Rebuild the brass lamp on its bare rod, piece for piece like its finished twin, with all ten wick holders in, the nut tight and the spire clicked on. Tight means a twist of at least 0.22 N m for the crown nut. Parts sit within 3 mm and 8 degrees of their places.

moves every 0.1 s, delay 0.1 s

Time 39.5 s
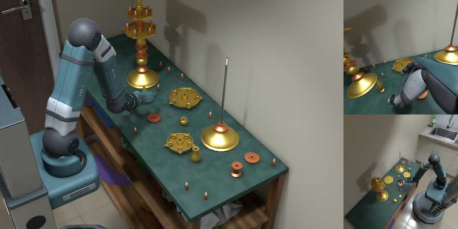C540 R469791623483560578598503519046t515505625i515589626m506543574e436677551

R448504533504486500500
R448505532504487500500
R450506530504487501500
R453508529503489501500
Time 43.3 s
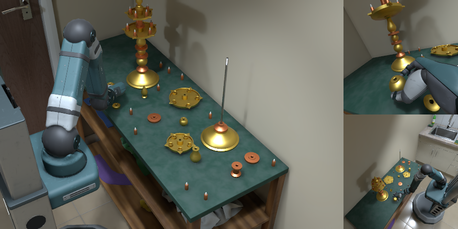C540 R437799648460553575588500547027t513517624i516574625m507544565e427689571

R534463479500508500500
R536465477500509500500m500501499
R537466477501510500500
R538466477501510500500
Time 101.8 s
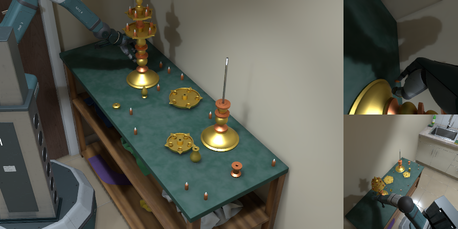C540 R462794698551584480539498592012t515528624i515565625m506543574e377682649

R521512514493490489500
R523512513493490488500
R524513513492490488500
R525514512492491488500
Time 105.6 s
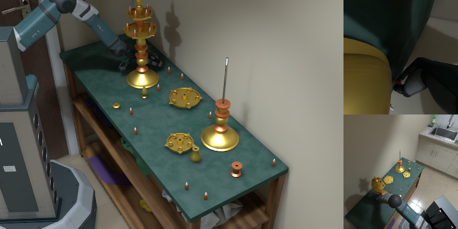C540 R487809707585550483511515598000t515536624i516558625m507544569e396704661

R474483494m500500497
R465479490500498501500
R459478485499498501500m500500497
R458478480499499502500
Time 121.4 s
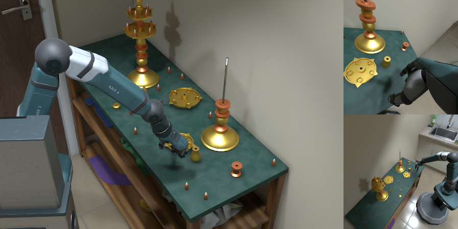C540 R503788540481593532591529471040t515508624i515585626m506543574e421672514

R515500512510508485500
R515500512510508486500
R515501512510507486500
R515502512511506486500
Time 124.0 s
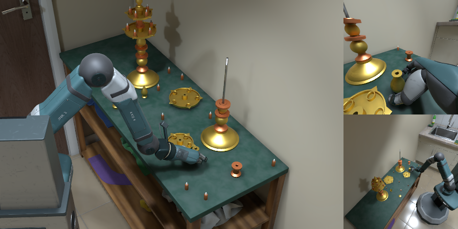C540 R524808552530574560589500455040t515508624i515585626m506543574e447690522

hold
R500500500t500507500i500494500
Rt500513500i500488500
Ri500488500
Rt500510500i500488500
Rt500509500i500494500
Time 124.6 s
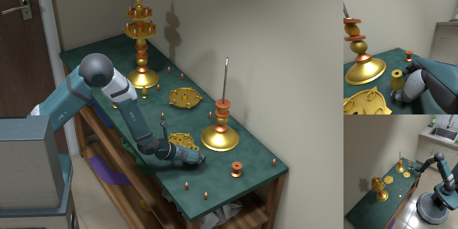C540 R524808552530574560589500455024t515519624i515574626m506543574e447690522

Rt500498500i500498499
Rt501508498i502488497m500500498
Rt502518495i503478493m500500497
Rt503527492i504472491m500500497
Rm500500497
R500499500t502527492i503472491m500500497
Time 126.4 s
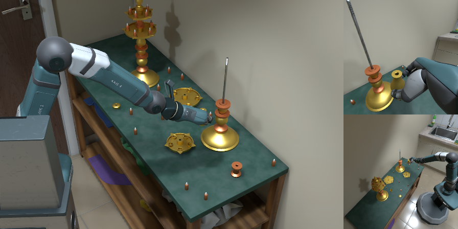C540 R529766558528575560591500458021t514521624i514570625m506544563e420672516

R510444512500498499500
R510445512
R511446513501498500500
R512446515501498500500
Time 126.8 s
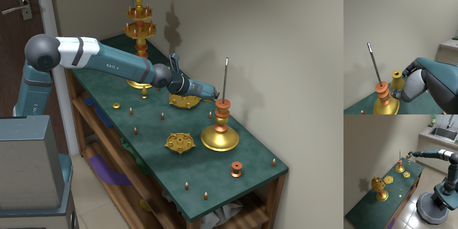C540 R533740563527575561592500460021t514521624i514570625m506544563e414670515

R514447518500498500500
R516450520500497500500
R519455523500497499500
R520462525501497499500
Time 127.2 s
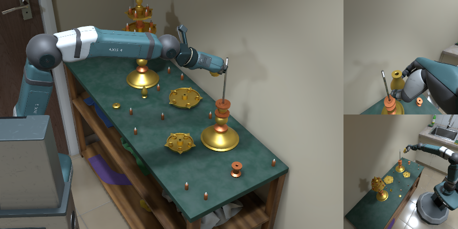C540 R539718570524575562593500463021t514521624i514570625m506544563e416671516

R518474523
R515485519501498500500
R510497513
R506505508500499499500
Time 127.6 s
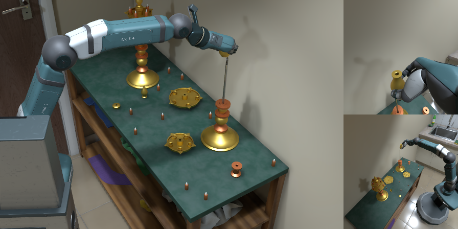C540 R547707580522575563594500466021t514521624i514570625m506544563e425675521

R502506503
R500503501
hold
R500499500
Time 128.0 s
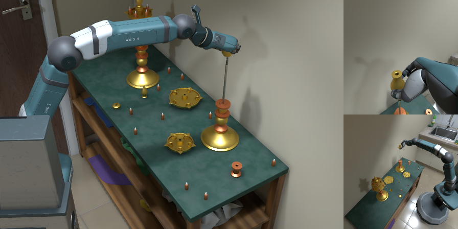C540 R549709582522574563594500467021t514521624i514570625m506544563e427676522

hold
hold
R499499500
hold
hold
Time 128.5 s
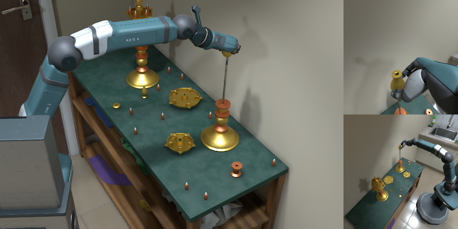C540 R549710582522574563594500467021t514521624i514570625m506544563e427676522

R500500500
R500501500
R500502500
R500502500t505527492m500501500
R500503500
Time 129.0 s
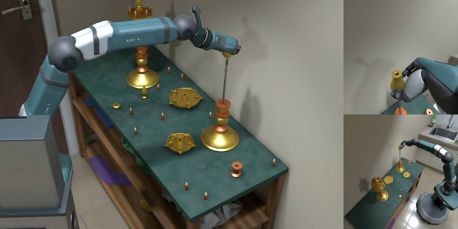C540 R549710582522574563594500467021t514521624i514570625m506544563e427676522

R499504500
R499504500
R499504500
R500504500
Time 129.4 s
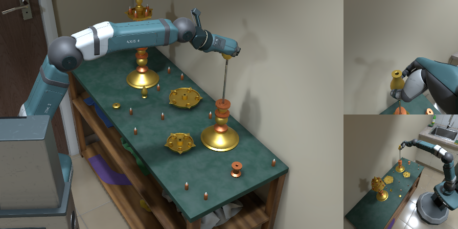C540 R549712582522574563594500467021t515521624i514570625m506545563e427676522

R500504500
R499504500
R499503500
R499502500
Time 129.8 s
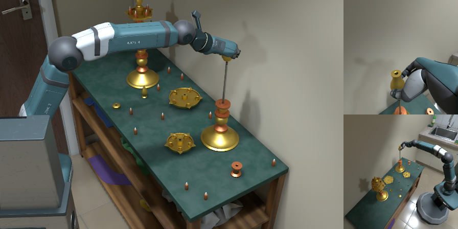C540 R549714582522574563594500467021t515521624i514570625m506545563e427676522

hold
hold
Rt503527492
hold
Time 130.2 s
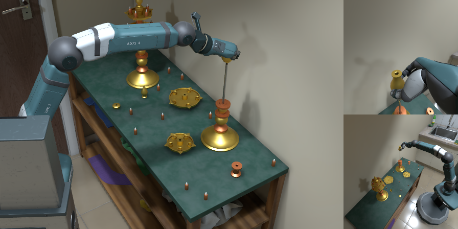C540 R549715582522574563594500467021t515521624i514570625m506545563e427676522

hold
R499498500
hold
hold
R499498500
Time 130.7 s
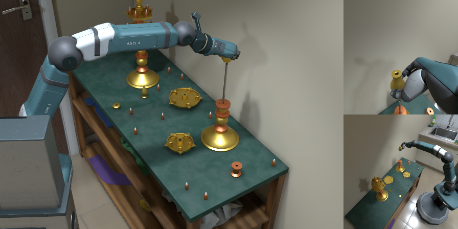C540 R549715582522574563594500467021t515521624i514570625m506545563e427676522

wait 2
R499506500
R499514500
R499525500
R499532500
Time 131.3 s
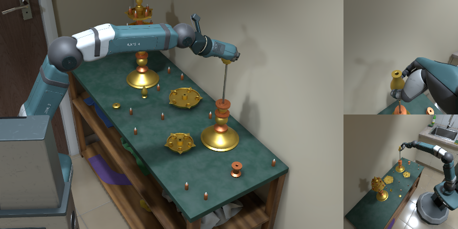C540 R549717582522574563594500467021t515521624i514570625m506545563e427676522

R499538500
R499540500
R499542500
R499542500
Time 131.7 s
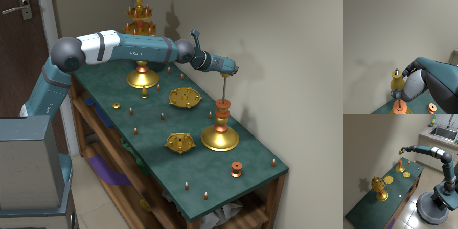C540 R549733582522574563594500467021t515521624i514570625m506545563e429677523

R499541500
R499540500
R499536500
R499531500
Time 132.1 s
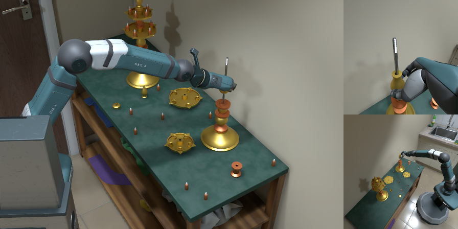C540 R549751582522574563594500467021t515522624i514570625m506545563e434680525

R499522500
R499513500
R499506500
hold
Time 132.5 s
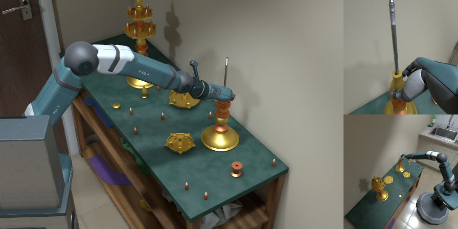C540 R549761582522574563594500467021t515522624i514570625m506545563e437683526

Rt503527492
hold
Rt502521495i504479494
Rt500507499i501493499
R500499500t500499500i500501500
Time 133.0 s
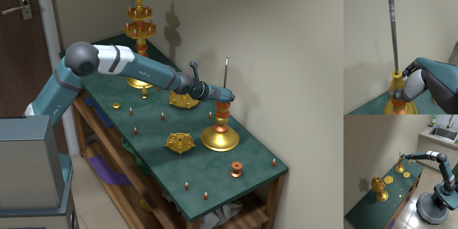C540 R549762582522574563594500467021t514522624i515570625m506545563e437683526

Rt500497500i499503500
R500500500t501495500i500505500
Rt501489500i500511500m500499505
Rt501492500m500498507
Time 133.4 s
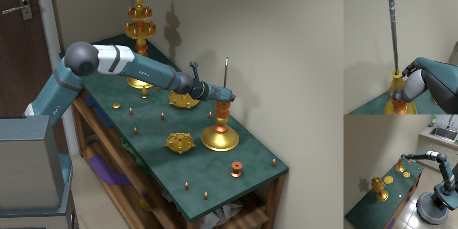C540 R549762582522574563594500467026t514518624i515574626m506545563e437683526

Rt500496500i500506500m500498507
Ri500501500m500500506
Rm500500505
R499498498
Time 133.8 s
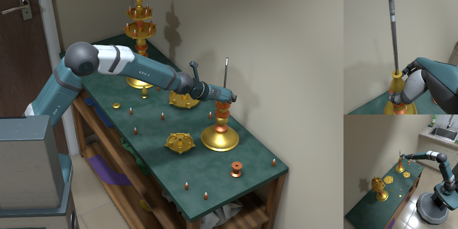C540 R549762582522574563594500467036t515511624i515582626m506543571e437683526

R495491491500501500500
R490483484501502500500
R482480481502503499500
R476484482503503499500
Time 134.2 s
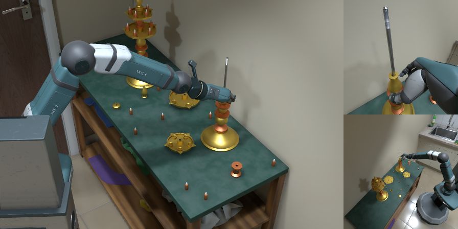C540 R547758579523574563594500465036t515512624i515582626m506543574e434680524

R471494490504502499500
R468503501505501498500
R467513515506498498500
R468520526506496498500
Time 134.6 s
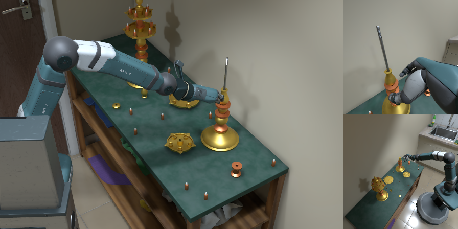C540 R535755574527569567593499463036t515512624i515582626m506543574e424674520

R472524536505494499500
R477526542504493499500
R482528545504493499500
R484528546504493499500
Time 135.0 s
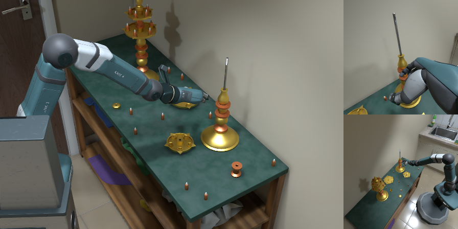C540 R524764588524564573595500469036t515512624i515582626m506543574e424675525

R486527546504493499500
R487527546504493499500
R488528547503493500500
R488528547503493500500
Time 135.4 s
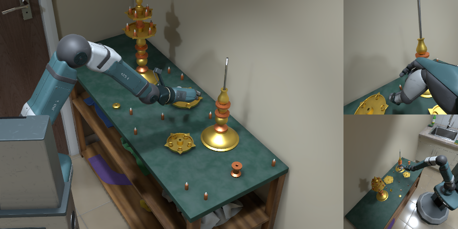C540 R518776607517559579598500479036t515512624i515582626m506543574e431682536

R489527546504494499500
R490528545504494499500
R492529544503495500500
R494528540503495500500
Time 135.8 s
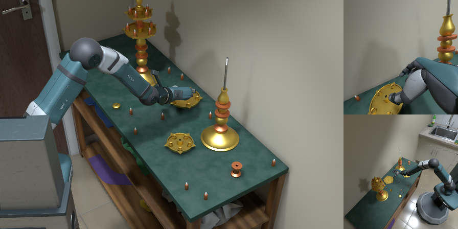C540 R513787626510556583599500488036t515512624i515582626m506543574e437693548

R496524530
R499518519501498500500
R501510509
hold
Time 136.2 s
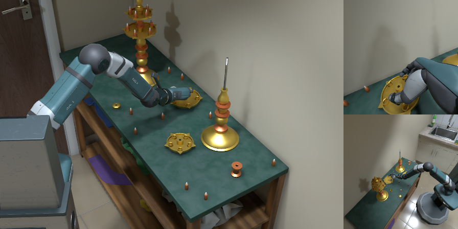C540 R512797639506553584600500493036t515512624i515582626m506543574e441704557

hold
hold
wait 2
R501500499
hold
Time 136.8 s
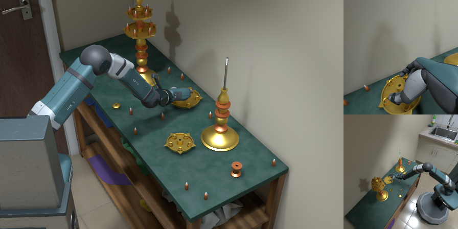C540 R512798640505553584600500494036t515512624i515582626m506543574e441705557

R502500499
hold
hold
R503504503
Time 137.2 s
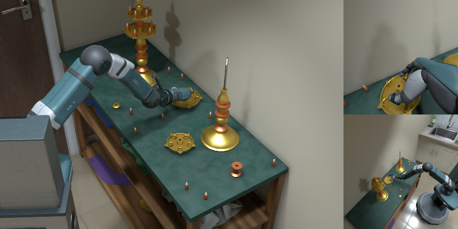C540 R513799640506553584600500493036t515512624i515582626m506543574e441705557

R507509505
R508514504
R507516502501501500500
R504514501
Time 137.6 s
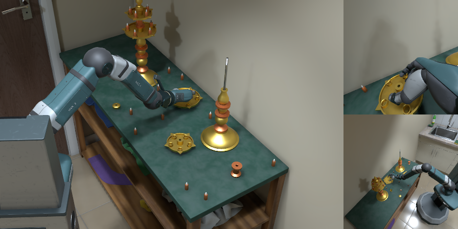C540 R515802642506554584600500493036t515512624i515582626m506543574e443708559

R502510501500500500500
R500506500
hold
hold
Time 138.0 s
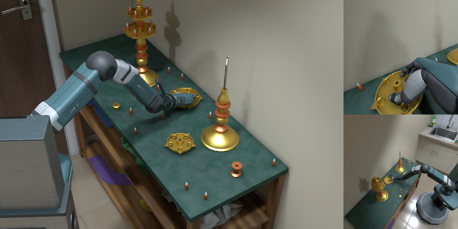C540 R516806642506553585600500493036t515512624i515582626m506543574e445712560

hold
Rt500512500i500489499
hold
Rt500511500i500488500
Rt500510500i500488500
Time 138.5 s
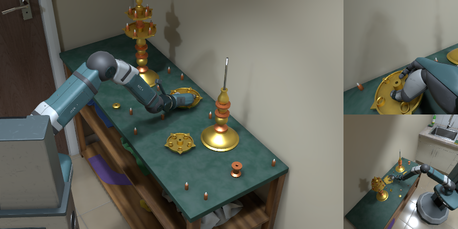C540 R516807642506553585600500493022t515521624i515573625m506543574e445712560

Rt501509500i501489500
Rt500510500i501488500
Rt500502500i500495500
Rt501504499i501496499
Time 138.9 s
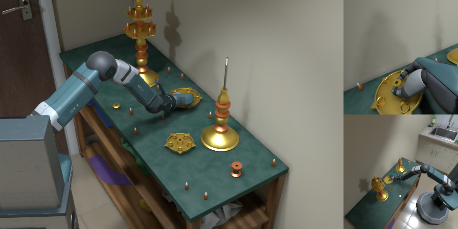C540 R516806642506553585600500493010t515528625i515563626m506543574e445712560

Rt501512496i502488495m500500497
R500500500t502520493i503482492
Rt502521493i503481492m500500497
Rt502522493i503480493m500500497
Rt502521493m500500497
R501499499m500500497
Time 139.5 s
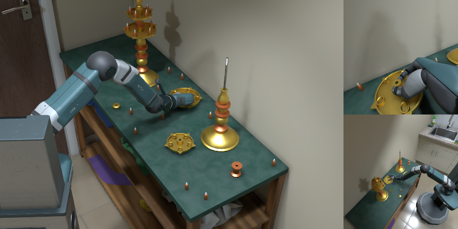C540 R516807642506553584600500493009t515529624i515562625m506544571e445712560

R501496499m500500497
R501490499
R501479499i504480492m500500497
R502466497501501499500
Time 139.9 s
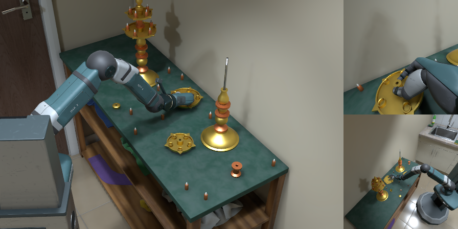C540 R516806642506554584600500493008t513529624i515562626m506544567e444711559

R504455492t507520494i504479492m500500497
R507449488500502500500
R508446487500502500500
R509447486500503500500m500501499
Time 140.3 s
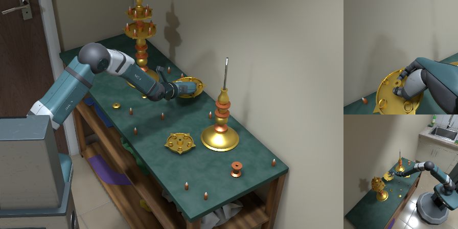C540 R519787638508553584600500490008t513529624i517562626m507544564e440701554

R511447484500503500500
R511447483500503500500
R511447483500503500500
R511448483500503500500t507521493
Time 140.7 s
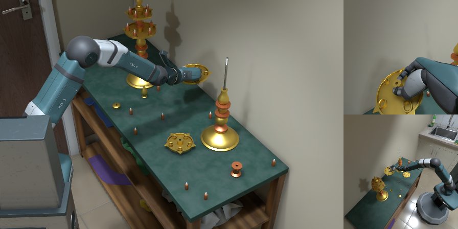C540 R523765632512553584599500486009t513529624i517562626m507545563e434689545

R511448482500503500500
R512448481500503500500
R512448480500504500500
R512448480500504500500
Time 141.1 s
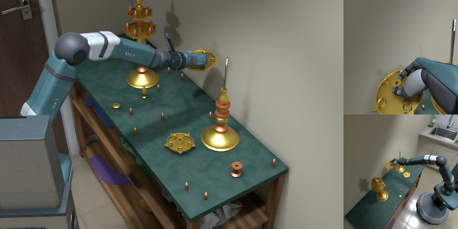C540 R528744624516553583598500481009t514529624i517562626m507545563e429681537

R512449478500504500500
R512450477501504499500
R513453474500505499500
R514454471500505500500
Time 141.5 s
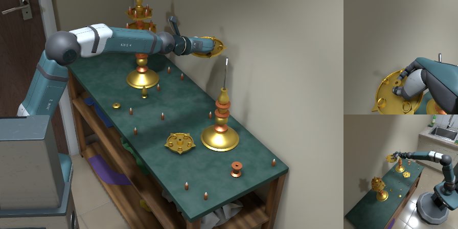C540 R534723615521553582597500475009t515529624i517562626m507545563e424677530

R515458466500506500500
R516463461500507500500
R518471457500508500500
R519479455500508500500t507521493i502480492
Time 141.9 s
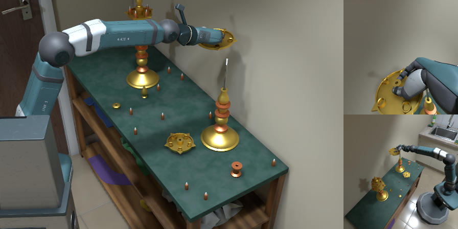C540 R540707600528553580594500467009t515529624i517562626m507545563e421674525

R517488458500507499500
R514497465500506499500
R510505474500505500500
R507509484
